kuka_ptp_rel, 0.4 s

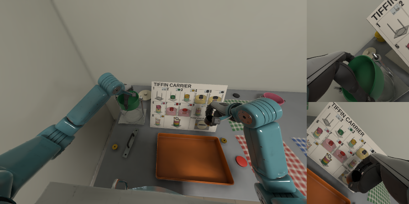R joints 19 25 -10 135 19 -105 25, 425 -241 202, 0 0 -100, 100 0 0, 37, tips 16 19 124, 21 71 126, 4 70 125. L joints 43 28 -36 107 21 -90 41, 539 188 180, 1 0 -100, -100 -3 -1, 96, tips 16 22 117, 22 -111 119, 5 -110 124. Torso joints 347. Base. Head 5 48. Camera 133 7 621, 67 6 -74, 9 -100 0

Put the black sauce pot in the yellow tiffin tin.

R: GRIP(21.6)
L: PTP_REL {A1 -0.68, A2 0.06, A3 -0.18, A4 -0.34, A5 -0.44, A6 0.95, A7 0.06}
